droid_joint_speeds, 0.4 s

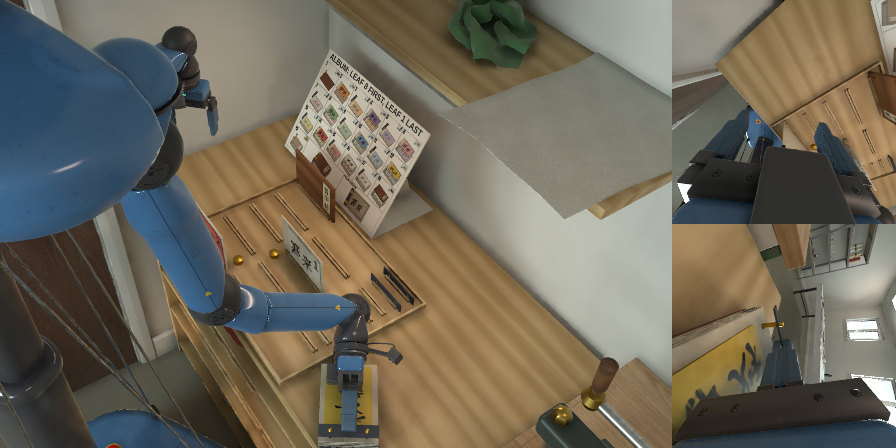R joints 40 4 59 -60 -102 -146, 145 -517 860, -85 -40 -34, -31 -14 94, 1. L joints -10 30 80 0 -110 25, 596 125 1025, 0 0 -100, 26 -96 0, 94. Torso joints 806. Base. Camera -505 -810 2136, 62 31 -72, 46 -89 1

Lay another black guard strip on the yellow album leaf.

[0.00, -0.01, 0.01, 0.00, 0.00, -0.01, 0.87, 0.00, 0.00, 0.00, 0.00, 0.00, 0.00, 0.00, 0.000, 0.000, 0.000, 0.000]
